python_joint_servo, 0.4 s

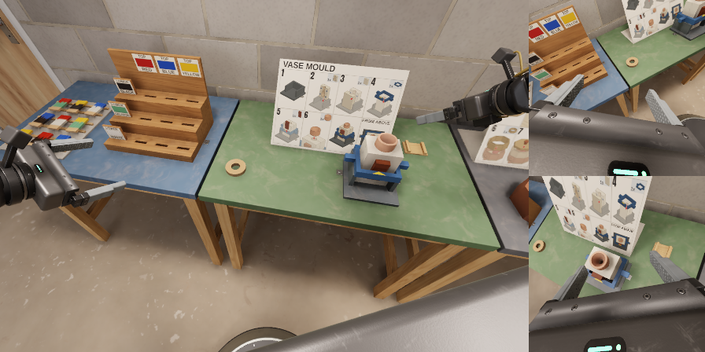R joints 108 92 -97 109 -58 -2 -83, 504 -568 280, 67 12 -73, 17 -99 0, 110. L joints 48 59 -34 129 -57 -15 -111, 530 226 278, 60 -62 -51, -80 -48 -36, 110. Torso joints 740. Base. Camera 124 -19 650, 61 -15 -77, -24 -97 0
right.servo_j([1.877, 1.610, -1.687, 1.895, -1.011, -0.040, -1.454])
right.gripper.move(0.110)
left.servo_j([0.833, 1.037, -0.596, 2.258, -0.991, -0.266, -1.941])
left.gripper.move(0.110)
torso.move(0.740)
base.move(0.000, 0.000, 0.000)

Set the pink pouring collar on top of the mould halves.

finish()
